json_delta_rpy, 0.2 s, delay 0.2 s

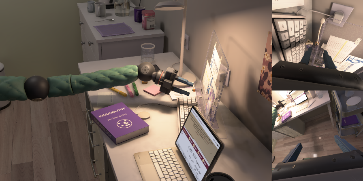R 507 -514 239, 61 45 -65, 39 -89 -25, 110. L 1234 464 108, 92 -29 -26, 27 -1 96, 39. Camera 1032 -911 860, -2 87 -48, 100 2 0

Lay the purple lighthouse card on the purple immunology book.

{"right": {"position": {"x": 0.8, "y": 0.4, "z": -0.2}}, "left": {"position": {"x": -5.3, "y": -8.2, "z": 9.0}, "rotation": {"roll": -6.9, "pitch": 1.6, "yaw": 3.6}}}
